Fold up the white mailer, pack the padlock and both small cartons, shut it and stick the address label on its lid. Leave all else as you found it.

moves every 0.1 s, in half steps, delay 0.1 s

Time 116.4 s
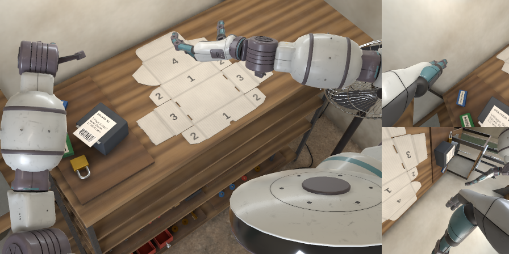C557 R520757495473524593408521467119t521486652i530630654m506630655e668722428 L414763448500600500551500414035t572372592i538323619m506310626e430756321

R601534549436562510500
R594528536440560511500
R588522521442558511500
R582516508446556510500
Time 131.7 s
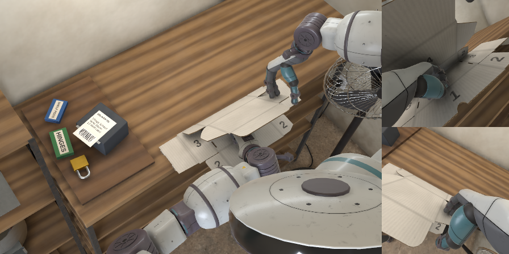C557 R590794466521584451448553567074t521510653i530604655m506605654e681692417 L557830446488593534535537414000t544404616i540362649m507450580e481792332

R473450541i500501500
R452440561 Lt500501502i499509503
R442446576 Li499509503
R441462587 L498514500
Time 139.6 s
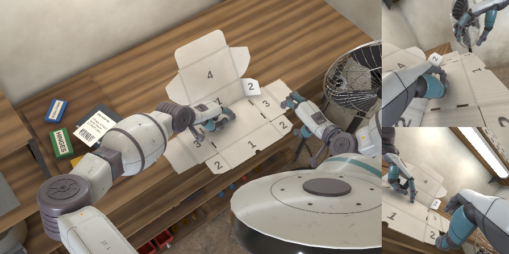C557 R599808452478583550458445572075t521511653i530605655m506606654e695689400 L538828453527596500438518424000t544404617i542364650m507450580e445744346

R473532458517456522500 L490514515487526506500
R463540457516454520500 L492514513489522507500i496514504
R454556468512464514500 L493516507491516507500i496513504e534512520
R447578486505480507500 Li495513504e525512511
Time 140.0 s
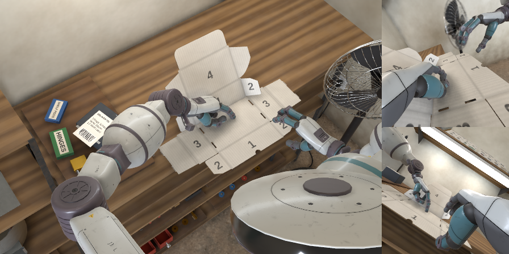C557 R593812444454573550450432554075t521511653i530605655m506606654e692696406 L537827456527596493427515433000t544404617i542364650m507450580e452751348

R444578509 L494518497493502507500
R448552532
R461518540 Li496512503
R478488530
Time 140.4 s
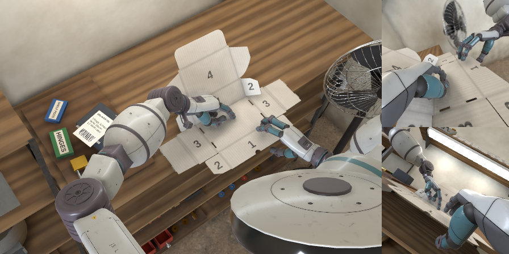C557 R581826445447570548448429547075t521511653i530605655m506606654e684711415 L537827456527596490425515436000t544404617i541364650m507450580e454754348

R490464517
R492444513 Li496513504
R488438517
R483438526
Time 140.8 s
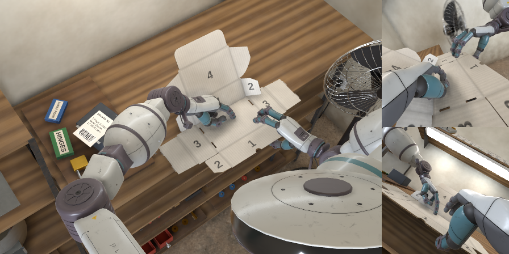C557 R579818448448571548448429548077t521509653i530605655m506606654e685707414 L537827456527596490425515436000t544404617i540364649m507450580e454754348

R476446535t500503500 L496518500
R471454541t501505500 Li497514505
R471466543t501506501
R470474545t501509501
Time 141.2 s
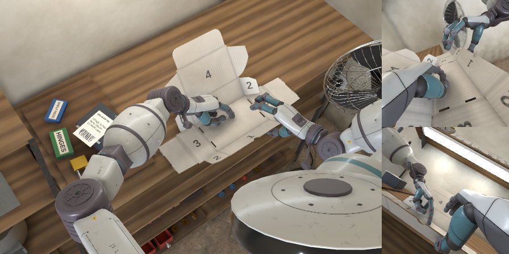C557 R575808455448571548448430548082t521504653i530605655m506606654e688701410 L536827456527596491425515435000t544404617i538364649m507450580e454754348

R471486543t501511501 Li499513504
R471496543t501512501 Li499513504
R471504541t500513500
R473510537t500513500 Li500513504
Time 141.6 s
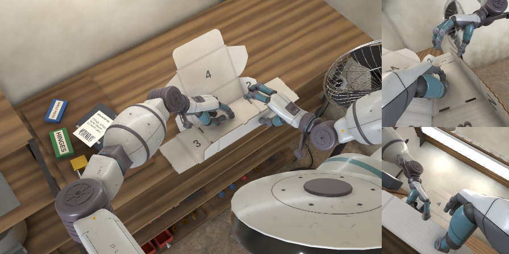C557 R569806462448571547447430548080t522506653i530605655m506606654e688702411 L536827456527596491426515435000t544404617i538364650m507450580e454754348

R489508521t500513500
R513500495 Li500513504
R537502464
R552516438e519486478
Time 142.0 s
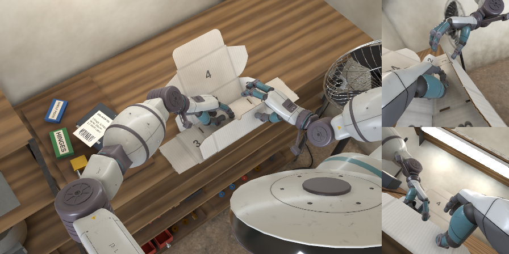C557 R569806463448571547448430548069t523517653i530605655m506606654e687703413 L536827457527596491426515435000t544404617i540364650m507450580e454753348

R566526438t499500500
R576516457500496500500t499496500
R583506482498492498500t499493500
R580498502498492498500t500493500 Li500512504
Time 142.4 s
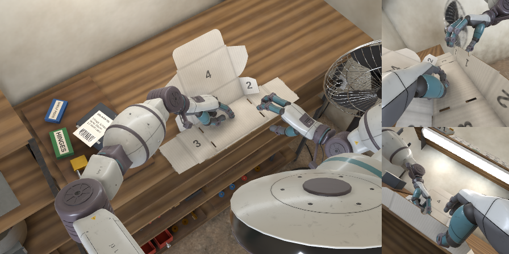C557 R583808453447571547447429547069t522516653i530605655m506606654e691699408 L536827456527596491426515435000t544404617i540364650m507450580e454754348

R559498509498494498500
R529500510
hold
R500502502t500499500 Li499512503
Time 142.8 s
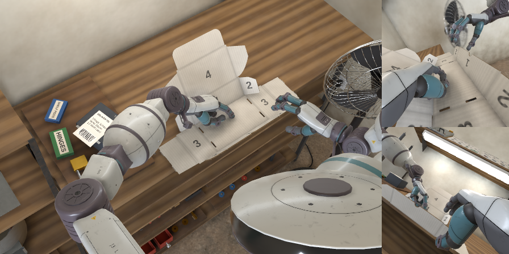C557 R593808454447572545444430546074t521511653i530605655m506606654e694692403 L536827456527596491426515434000t544404617i540364650m507450580e454753348

hold
hold
hold
hold
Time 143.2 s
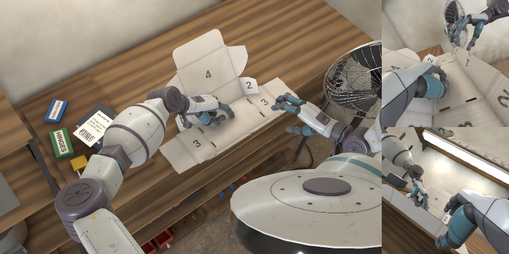C557 R593808454447572545444431546075t521510653i530605655m506606654e694692403 L536827456527596491426515435000t544404617i540364649m507450580e454754348

hold
R499514524500504498500
R500528550498508496500
R497536572498510496500 Li500513504
R494532580499510494500
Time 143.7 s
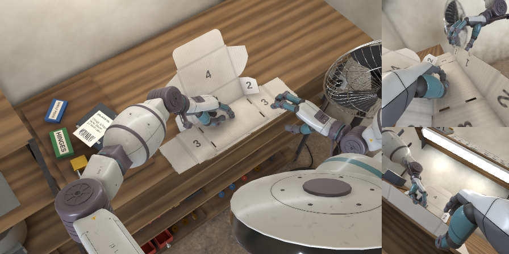C557 R593810456448572546445431547075t521510653i530605655m506606654e693694405 L536827456527596491426515435000t544404617i540364649m507450580e454753348

R489512573500508496500
R487490559
R478476546
R469472539500500498500 Li498513505
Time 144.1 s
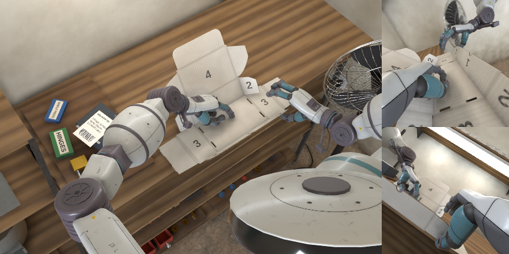C557 R591814471453574548446433550075t521510653i530605655m506606654e690699408 L536827457527596491426515435000t544404617i541364649m507450580e454754348

R458474531497500496500
R453478522491498493500
R449480506483494494500t500503500 Li499512504
R451484490478492495500t500503500
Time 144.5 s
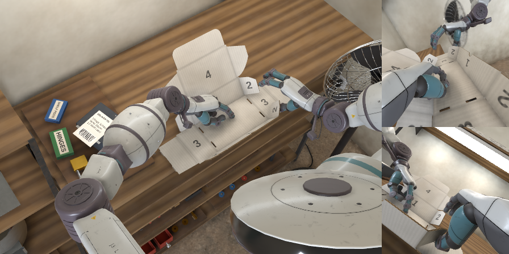C557 R583809478455577545443436552077t521508653i530605655m506606654e690699409 L536827456527596491426515434000t544404617i540364650m507450580e454753348

R455492474474490497500
R461502471474488497500 Li499511503
R493500493494496499500t501502500
R526498517516506504500
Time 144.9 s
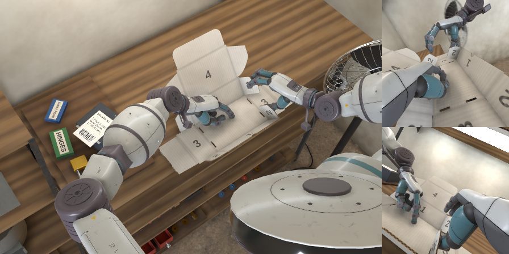C557 R574807474455584529438447557075t520510653i530605655m506606654e690698409 L536827456527596491426515435000t544404617i540364650m507450580e454753348

R555506525528512505500
R562516518528514505500t501500500e502510496
R543516509518510504500t501499500
R516508504508504503500
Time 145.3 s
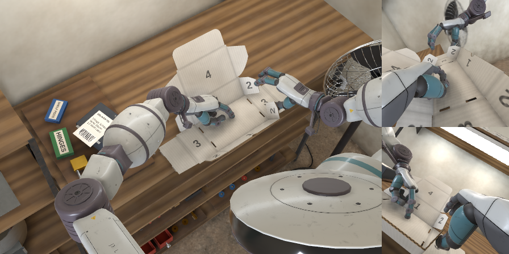C557 R583807478455578543443438553074t521512653i530605655m506606654e690698408 L536827456527596491426515435000t544404617i540364650m507450580e454754348

Rt500499500
hold
hold
Li498512504
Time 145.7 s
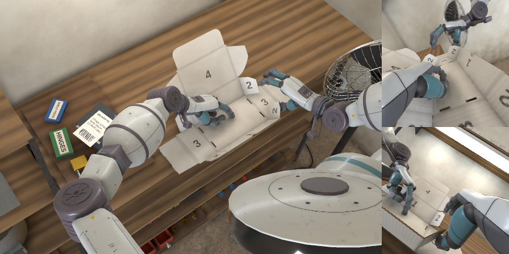C557 R584808478455576547444435552075t521511653i530605655m506606654e690699408 L536827456527596491426515435000t544404617i541364650m507450580e453754348

hold
R500504504
hold
hold
hold
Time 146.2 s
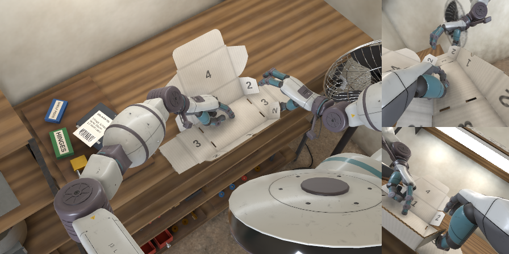C557 R584808478455576547444435552075t521511653i530605655m506606654e690699408 L536827456527596491426515435000t544404617i540364650m507450580e453754348

R514486498498512498500t500502500i500498500m500498500 L500502496
R527472495494526497500t500505500i500495500m500495500 L500486496
R535460492492536497500t500509500i500492500m500492500 L500470496
R538456488492538497500t500510500i500490500m500490500 L499458494497500506500i499507502
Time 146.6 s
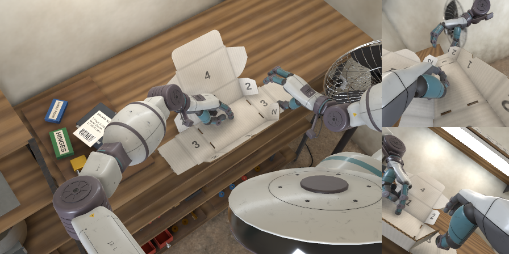C557 R588805478461578550450437559068t522514653i530602655m506603654e692696406 L536825456526596489425513435000t544404617i539372653m507450580e453752349

R540450487491544495500t500511500i500489500m500489500 L498444486500492504500i501495498
R538446486489546493500t500510500i500489500m500489500 L497438471500484504500i501490497e450440482
R532448486487544490500t500509500i500489500m500489500 L495436459502474504500i501490497e433420474
R528452487489538489500t500509500i500490500m500489500 L492436451502466504500e427412467
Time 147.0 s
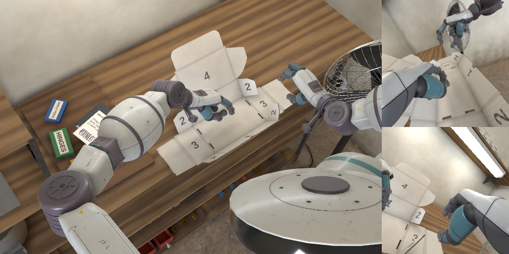C557 R597794476479582553469443576041t522527653i530588655m506589654e696689399 L536814452523597491430510429000t544404617i540368651m507450580e446744347

R524460489491534489500t500510500i500494500m500495500 L491446440500462502500e431444455
R517464492491528489500t500503500i500495500m500495500 L489450440500458500500i500499499e441492440
R511470493491524489500t500503500 L485454442498456500500e454542430
R503478494491516489500t500502499i500497499m500498499 L475460445496454500500e465564427
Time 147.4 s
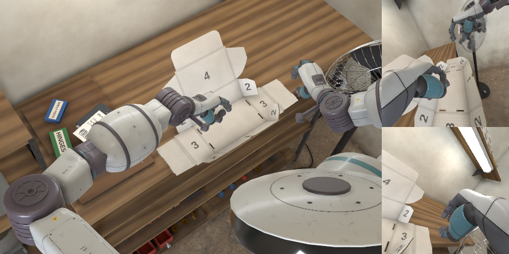C557 R602786474497587550483450585024t522535653i530579655m506580655e697685396 L534802441523597498452510413000t544404617i540365650m507450580e432732338

R496486498490510487500t500509498i500494498m500497499 L462464447492450499500e468550436
R476496499482496486500t500502500i500501500m500499500 L454468448490448497500
R452502500471480488500t500502500i500499500 L450472450487450494500
R434506500465468494500t500497501i500503501 L447480455485454494500
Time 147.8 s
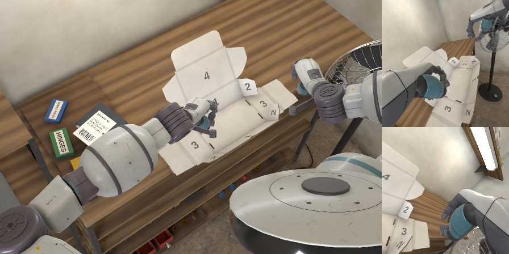C557 R601784473506590543483458589015t522541652i530575654m506577654e696684397 L527795431524597501480506402000t544404617i540364649m507450580e425742325

R426508499462462495500 L449486459485458492500
R426510499462458497500 L450494462485460492500
R426512499466456498500 L452498468483464492500e482500466
R434512498474454499500 L466502480489476495500e488494480
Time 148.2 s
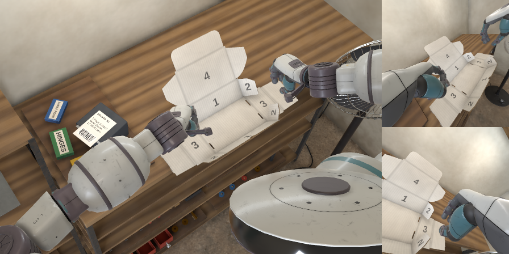C557 R587786471503598520459483589019t522538653i530578655m506578654e694685401 L517791422529596501511497401000t544404617i540364649m507450580e420745315

R442518497482454500500 L485500494494490497500e495494493
R452526494486452500500
R458530495488450499500 L502500502
R464534496492448499500
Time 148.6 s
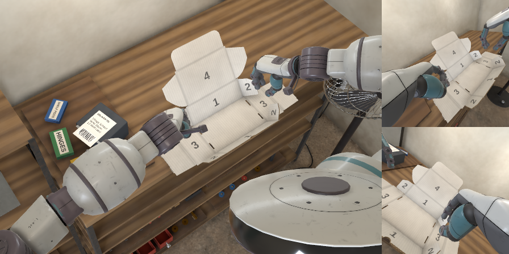C557 R574789470500600506432496573019t522538653i530578655m506578654e689688408 L512791420532595499522492403000t544404617i540364649m507450580e418744312

R466536496494448499500
R472536497494450499500
R476536497496450500500
R484534496498456500500
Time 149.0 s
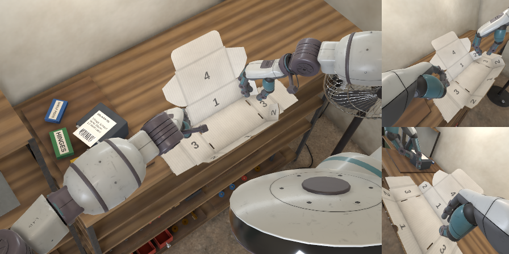C557 R566797469500600501409500541019t522538653i530578655m506578654e685694414 L513791420532595499521491403000t544404617i540364649m507450580e419744312

R489530495498462500500
R494520497498474500500
hold
hold
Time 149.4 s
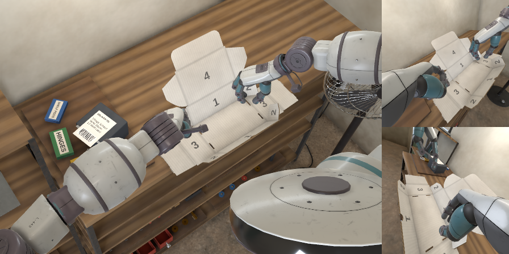C557 R564802468500600500402500519019t522538653i530578655m506578654e682701418 L513791420532595499521491403000t544404617i540364649m507450580e419744312

hold
hold
hold
R500500498
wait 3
Lt500501501
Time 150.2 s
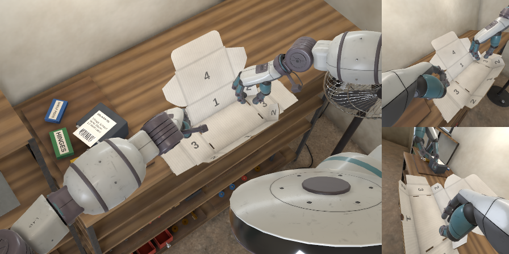C557 R564802468500600500402500519019t522538653i530578655m506578654e682701418 L513791420532595499521491403000t544404617i540364649m507450580e419744312

Lt499514515i498501502m500501510
Lt493549535i494503503m500492542
Lt487581536i492509505m499461566
Lt483586518i493506502m498422558
Lt485556501i496503501m499431529
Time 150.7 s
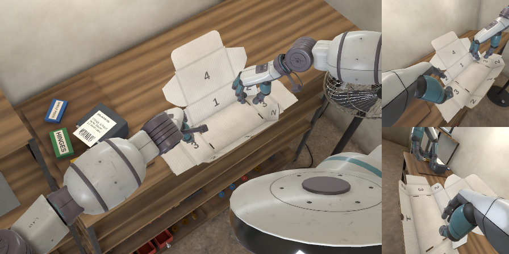C557 R564802468500600500402500519019t522538653i530578655m506578654e682701418 L513791420532595499521491403006t541434645i536366652m508449610e419744312

Lt490533494
Lm500486499
hold
hold
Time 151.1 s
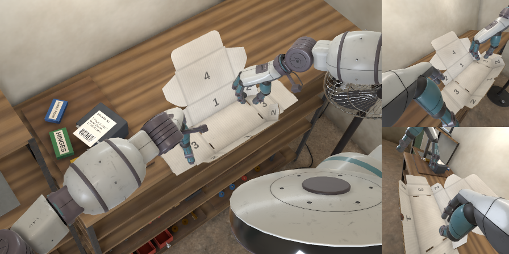C557 R564802468500600500402500519019t522538653i530578655m506578654e682701418 L513791420532595499521491403119t522512653i530370653m506372655e419744312

hold
R496528498 L493500511498492500500t500498501i500506501m500503500
R492556497 L485502524496484498500t500494501i500510501m500507500
R488582499500502500500 L477504538494474497500t500491501i500511500m500510500
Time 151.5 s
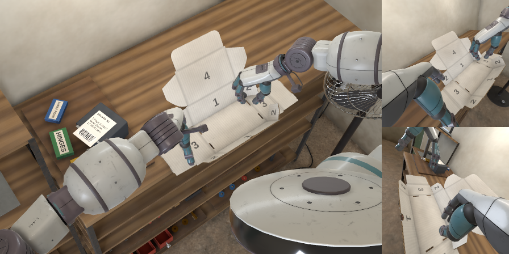C557 R564803468500600500402500519019t522538653i530578655m506578654e681702418 L512791420532595499523491403119t522514652i530372654m506370654e419744313

R488584503 L472506547492468497500t500489501i500510500m500510500
R492570499 L470508551490466497500t500489501i500510500m500510500
R496548500 L467512552489464495500i500506500m500510500e522502535
R500526500 L470512547491466495500i500506500m500511500e522500535
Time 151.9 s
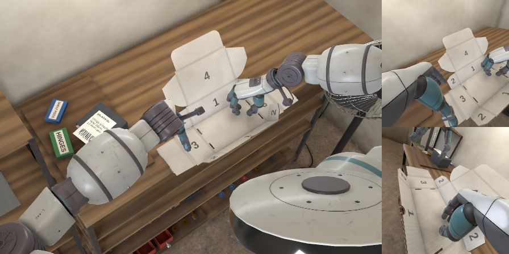C557 R562819467500600500402500519019t522538653i530578655m506578654e678711421 L507792429535594500542485411095t522501655i530387654m506383654e422746318

R500518498 L473514541490472497500t499499498i500505500m500505500e520502531
R502518498 L480520534491480495500t499495499m500504500e519506524
L482520530491484495500t500496500i500501500m499500500
L487522523491490493500t500493500i500506500m500505500
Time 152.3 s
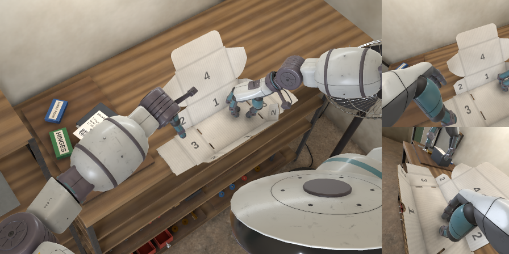C557 R562821467500600501402500520020t521538653i530578654m506578654e677713422 L502795438539592501558476422082t521496653i530394654m506392654e427746324

L492524519491494493500t500499500i500500501m500501500
Rt500501500 L492528517491496493500t500497500i500499500
Ri500501500 L494530517489498495500
L498536518487498492500
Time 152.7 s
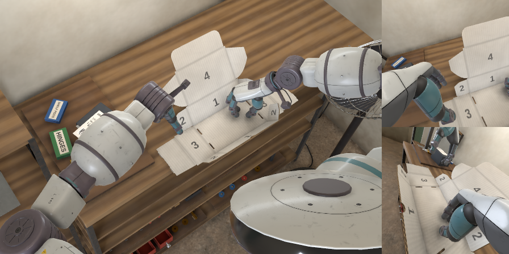C557 R562821467500600500402500520020t521537653i530578654m506578654e677713422 L500800441544590496561468427076t521491653i530395655m506395654e429748326

L500538516485498492500
Ri500501501 L498542514485500492500
L501540512487502492500
L501528508491502495500e511504511
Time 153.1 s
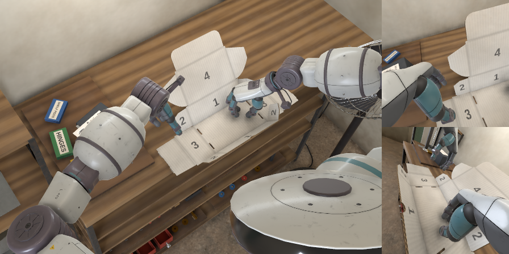C557 R562821467501600500402500520020t521538653i530578654m506578654e677713422 L500808444549586487559457432075t522490653i530395654m506394654e434751330

Le501496506
Ri500502501
L500500502
hold
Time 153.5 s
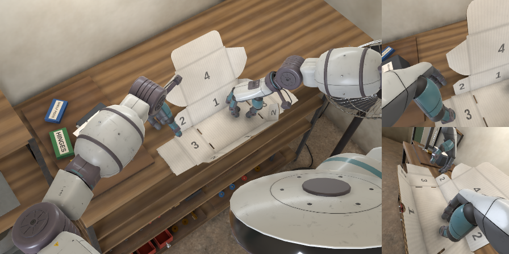C557 R562821467500600500402500519020t521537653i530577655m506578654e677713422 L500811444551585483557453433075t522490653i530395654m506394654e435751332

hold
Ri500503500 L498502504
L497502506
Rt501502500
Ri500503501
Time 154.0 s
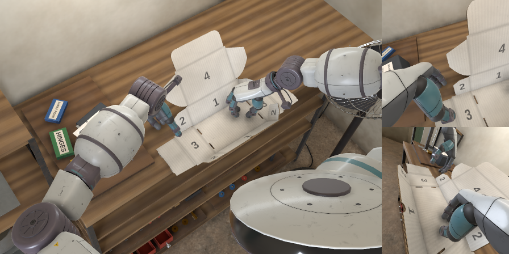C557 R562821467500600500402500519020t521538653i530578654m506578654e677713422 L500811444550585484557453433075t522490653i530395654m506394654e435751332

hold
hold
R502516500 L520514515500494496500
R502512500 L541526525499488490500
Ri501502501 L559534529497486488500
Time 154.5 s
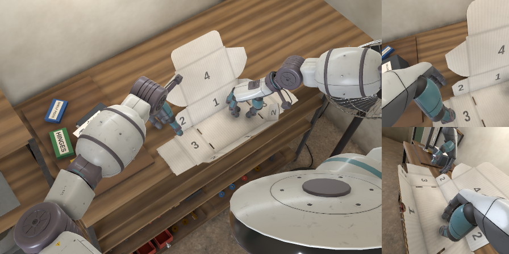C557 R562821467500600500402500519020t521538653i530578654m506578654e677713422 L502812446553584485558452434075t521490653i530395654m506394654e436752332

L557524525499486488500
Rt501500500 L542504499499490492500e512512503
R500512498 L525482473e489496489
Ri500502501 L522470464496504503500
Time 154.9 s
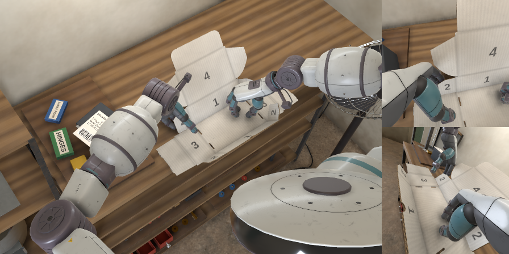C557 R562821467500600500402500519020t522538653i530578655m506578654e677713422 L513815448559580488560447440075t521490653i530395654m506395654e442757336

Rt500500501 L533464474491510511500
L550468490484514514500
L556472505484514514500
Rt501501500i500503501 L554482517486512512500
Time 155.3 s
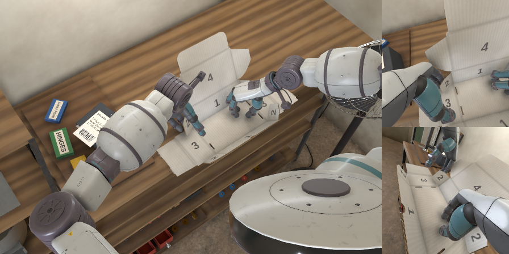C557 R562821467500600500402500519020t521538654i530578655m506578654e677713422 L519808443552583479560447440076t521490653i529393654m506394654e443753339

L545492524491508509500i501502500
Ri499503500 L535500526i501503500e537482541
L519504523e517478524
Rt501500499 L478508499505498495500i501502501e474494483
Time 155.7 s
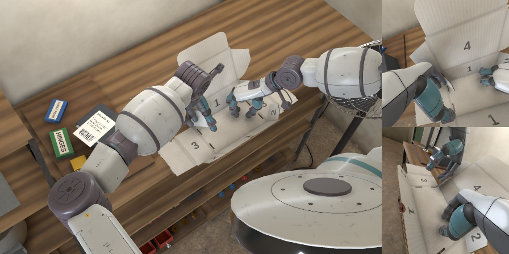C557 R562821467500600500402500519019t521538654i530578655m506578654e677713422 L528807447547584473560447440075t521490653i529395654m506394654e451748349

L437512474509492491500e435514440
L426510459519492494500e419522418
L449500455528496505500i500499500
Rt501500500 L484486450529506524500
